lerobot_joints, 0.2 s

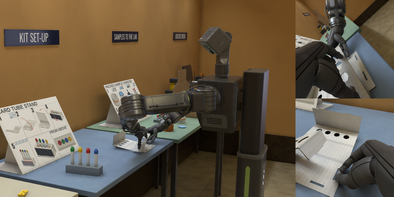R joints 62 61 -95 122 25 -32 101, 453 -108 13, -2 59 -81, 100 4 0, 0, tips 14 31 104, 13 49 105, 5 36 63, -9 34 55, -18 33 50. L joints 87 45 -113 109 136 -22 -67, 432 26 50, 1 -33 -94, -2 94 -33, 61, tips 13 11 103, 13 -89 104, 5 -37 62, -8 -34 55, -18 -33 50. Torso joints 666. Base. Camera -376 1854 605, 39 -91 -16, -92 -40 2
{"right_j1.pos": 62.4, "right_j2.pos": 61.5, "right_j3.pos": -94.6, "right_j4.pos": 122.4, "right_j5.pos": 24.7, "right_j6.pos": -32.0, "right_j7.pos": 100.8, "right_grip.pos": 0, "right_thumb_x.pos": 13.9, "right_thumb_y.pos": 30.5, "right_thumb_z.pos": 104.1, "right_index_x.pos": 13.3, "right_index_y.pos": 48.5, "right_index_z.pos": 105.1, "right_middle_x.pos": 4.8, "right_middle_y.pos": 36.3, "right_middle_z.pos": 62.9, "right_ring_x.pos": -8.5, "right_ring_y.pos": 34.0, "right_ring_z.pos": 55.2, "right_little_x.pos": -18.2, "right_little_y.pos": 32.6, "right_little_z.pos": 49.6, "left_j1.pos": 87.5, "left_j2.pos": 44.8, "left_j3.pos": -113.1, "left_j4.pos": 108.6, "left_j5.pos": 135.7, "left_j6.pos": -22.4, "left_j7.pos": -66.8, "left_grip.pos": 76, "left_thumb_x.pos": 12.8, "left_thumb_y.pos": 10.6, "left_thumb_z.pos": 103.2, "left_index_x.pos": 12.9, "left_index_y.pos": -88.9, "left_index_z.pos": 103.9, "left_middle_x.pos": 5.5, "left_middle_y.pos": -36.9, "left_middle_z.pos": 62.2, "left_ring_x.pos": -8.4, "left_ring_y.pos": -34.0, "left_ring_z.pos": 55.5, "left_little_x.pos": -17.9, "left_little_y.pos": -32.7, "left_little_z.pos": 49.9, "t1.pos": 665.7, "forward.pos": 0.0, "left.pos": 0.0, "turn_left.pos": 0.0}

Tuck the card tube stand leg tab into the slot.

{"right_j1.pos": 61.8, "right_j2.pos": 61.0, "right_j3.pos": -94.6, "right_j4.pos": 121.9, "right_j5.pos": 24.1, "right_j6.pos": -32.1, "right_j7.pos": 101.1, "right_grip.pos": 1, "right_thumb_x.pos": 9.1, "right_thumb_y.pos": 28.8, "right_thumb_z.pos": 105.0, "right_index_x.pos": 12.3, "right_index_y.pos": 49.1, "right_index_z.pos": 105.7, "right_middle_x.pos": 4.7, "right_middle_y.pos": 36.2, "right_middle_z.pos": 62.9, "right_ring_x.pos": -8.6, "right_ring_y.pos": 34.0, "right_ring_z.pos": 55.4, "right_little_x.pos": -18.0, "right_little_y.pos": 32.6, "right_little_z.pos": 49.6, "left_j1.pos": 84.9, "left_j2.pos": 44.5, "left_j3.pos": -113.2, "left_j4.pos": 107.1, "left_j5.pos": 134.5, "left_j6.pos": -21.7, "left_j7.pos": -67.8, "left_grip.pos": 76, "left_thumb_x.pos": 13.1, "left_thumb_y.pos": 10.0, "left_thumb_z.pos": 103.2, "left_index_x.pos": 13.2, "left_index_y.pos": -88.3, "left_index_z.pos": 104.0, "left_middle_x.pos": 5.5, "left_middle_y.pos": -37.0, "left_middle_z.pos": 61.7, "left_ring_x.pos": -8.4, "left_ring_y.pos": -34.0, "left_ring_z.pos": 55.6, "left_little_x.pos": -17.5, "left_little_y.pos": -33.0, "left_little_z.pos": 49.1, "t1.pos": 665.1, "forward.pos": -0.2, "left.pos": 0.2, "turn_left.pos": 0.0}
